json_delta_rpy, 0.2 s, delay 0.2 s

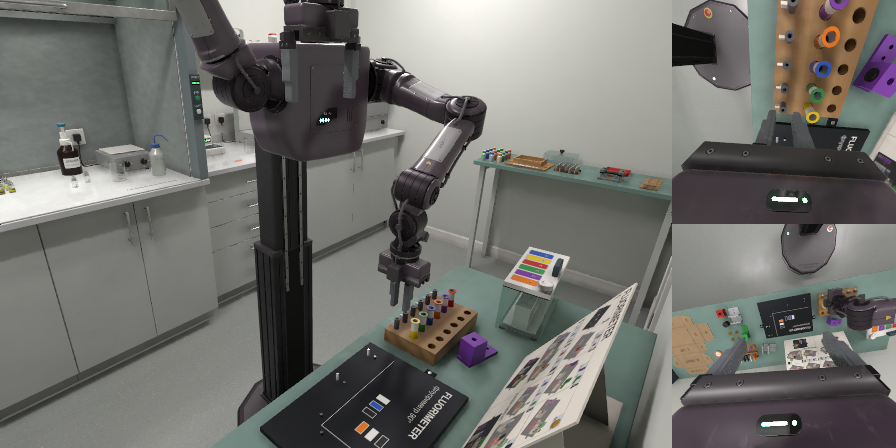R 391 -268 586, 0 0 -100, 0 100 0, 110. L 413 -41 105, -1 0 -100, 100 9 -1, 22. Base. Camera 904 -712 639, -68 63 -38, 68 74 2

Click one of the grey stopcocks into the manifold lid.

{"left": {"position": {"x": -0.2, "y": 0.2, "z": -14.4}, "rotation": {"roll": 0.1, "pitch": -0.2, "yaw": 0.0}}}
